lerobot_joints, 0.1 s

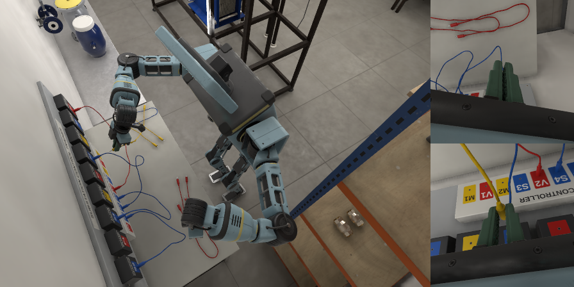R joints 118 31 -85 104 68 -88 72, 568 -113 1094, 52 0 -85, -1 100 0, 12. L joints 114 69 -66 109 99 -112 18, 428 382 1138, 6 -3 -100, 42 91 0, 3. Torso joints 454. Base. Camera 452 580 2128, -24 -41 -88, -86 51 -1
{"right_j1.pos": 117.8, "right_j2.pos": 31.1, "right_j3.pos": -84.8, "right_j4.pos": 104.1, "right_j5.pos": 68.2, "right_j6.pos": -87.5, "right_j7.pos": 71.7, "right_grip.pos": 10, "left_j1.pos": 114.1, "left_j2.pos": 68.7, "left_j3.pos": -66.1, "left_j4.pos": 108.7, "left_j5.pos": 99.5, "left_j6.pos": -111.5, "left_j7.pos": 17.5, "left_grip.pos": 3, "t1.pos": 453.7, "forward.pos": 0.0, "left.pos": 0.0, "turn_left.pos": 0.0}

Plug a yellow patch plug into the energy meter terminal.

{"right_j1.pos": 112.2, "right_j2.pos": 31.2, "right_j3.pos": -89.6, "right_j4.pos": 103.8, "right_j5.pos": 61.8, "right_j6.pos": -81.6, "right_j7.pos": 73.9, "right_grip.pos": 0, "left_j1.pos": 114.0, "left_j2.pos": 68.8, "left_j3.pos": -66.2, "left_j4.pos": 108.7, "left_j5.pos": 99.4, "left_j6.pos": -111.4, "left_j7.pos": 17.4, "left_grip.pos": 6, "t1.pos": 454.2, "forward.pos": 0.2, "left.pos": -0.1, "turn_left.pos": 0.0}
